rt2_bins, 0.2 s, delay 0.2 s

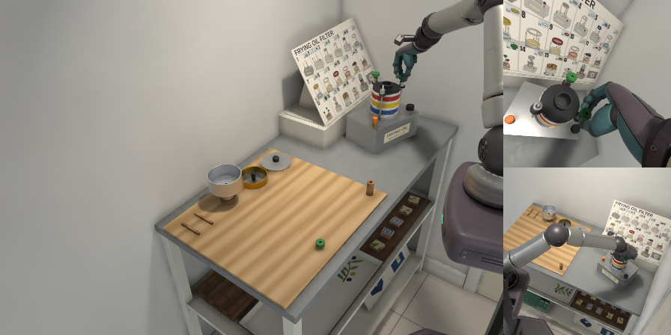R 356 -613 1111, 0 1 -100, 64 -77 -1, 18, tips 14 30 124, 24 62 125, 6 64 124, -10 40 60, -21 40 54. Base. Camera 198 854 1769, 39 -71 -59, -90 -42 -8

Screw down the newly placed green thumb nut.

0 128 128 128 127 128 53 248 128 128 128 128 128 128 128 128 128 128 129 127 128 129 127 128 128 128
